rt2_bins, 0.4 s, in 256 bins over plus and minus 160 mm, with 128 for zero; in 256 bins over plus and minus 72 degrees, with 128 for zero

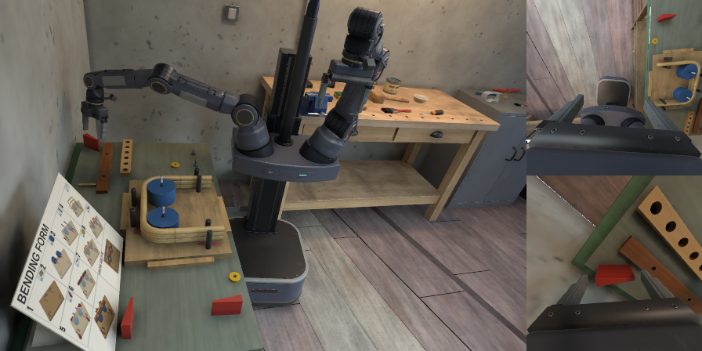R -60 -829 820, 11 -8 -99, 56 83 0, 96. L 445 21 1259, 0 0 -100, 0 -100 0, 110. Base. Camera 1370 -349 1601, -83 17 -54, 9 98 16

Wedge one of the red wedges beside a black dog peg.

0 131 125 100 127 127 129 33 128 128 128 128 128 128 0 128 128 128
